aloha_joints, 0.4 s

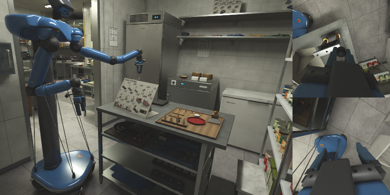R joints 0 -31 140 0 -100 -4, 268 -211 920, 15 0 -99, 8 -100 2, 94. L joints 27 66 50 0 -112 91, 669 522 1160, 5 2 -100, 88 46 6, 29. Torso joints 735. Base. Camera 744 -1410 1383, 1 96 -26, 100 0 5
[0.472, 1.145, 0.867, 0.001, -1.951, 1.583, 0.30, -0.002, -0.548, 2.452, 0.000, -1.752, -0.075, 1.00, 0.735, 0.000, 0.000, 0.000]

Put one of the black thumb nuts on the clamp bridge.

[0.477, 1.149, 0.853, 0.004, -1.943, 1.579, 0.00, -0.021, -0.548, 2.454, -0.005, -1.755, -0.058, 1.00, 0.735, 0.000, -0.001, 0.000]
